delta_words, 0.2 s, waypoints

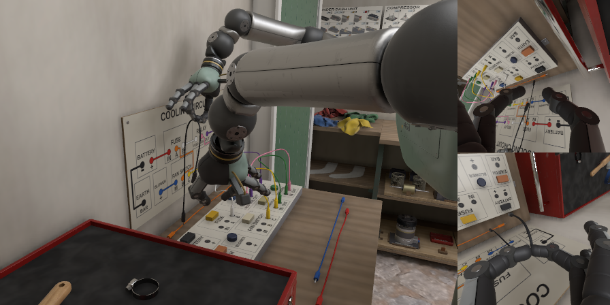R -91 201 946, -29 80 -52, -45 -60 -67, 0, tips 0 -12 129, 23 78 145, 0 2 132, -23 78 145. L -24 310 693, -13 83 54, -93 9 -36, 23, tips 0 21 145, 23 -103 129, 0 -20 146, -23 -102 129. Base. Camera 544, 0 29 96, 100 -1 0

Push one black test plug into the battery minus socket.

R right 12 up 39 near 29 tipnear 6 ccw 2 tipleft 4 open 1t500507495i500501500m500486490r500500500 L right 0 open 1t500501500i500500500m500501500r500501500 B500500500
